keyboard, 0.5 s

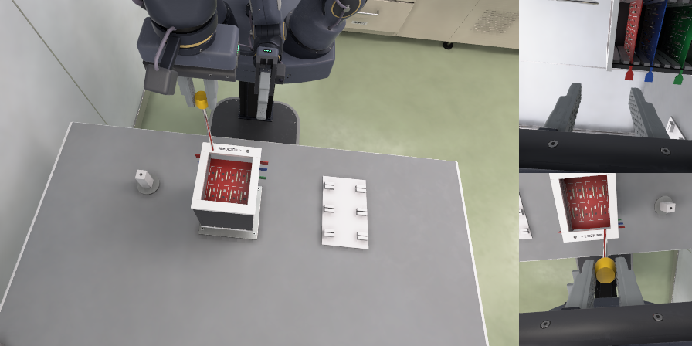R -69 391 284, 0 100 0, -100 0 9, 20. L 32 584 406, -9 0 -100, 0 100 0, 50. Base. Camera 1665, 4 92 39, 100 -4 0

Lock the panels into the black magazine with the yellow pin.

R> d55 f8 s4 x20 L> d1
